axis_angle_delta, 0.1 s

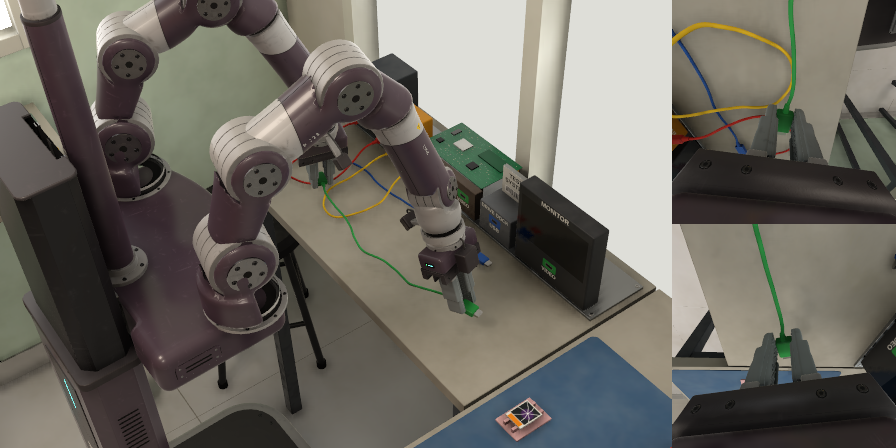R 386 -315 862, 7 -25 -96, 97 25 1, 20. L 385 95 862, 5 17 -98, -96 29 0, 20. Base. Camera -346 -1136 2051, 39 63 -68, 81 -58 -7

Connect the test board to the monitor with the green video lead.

right position: 1.3 -1.1 0.8; rotation: 0.06 0.03 1.00 9.0; gripper: 0.0
left position: 1.6 -1.7 0.8; rotation: 0.00 0.01 -1.00 9.0; gripper: 0.0
base: 0.0 0.0 0.0
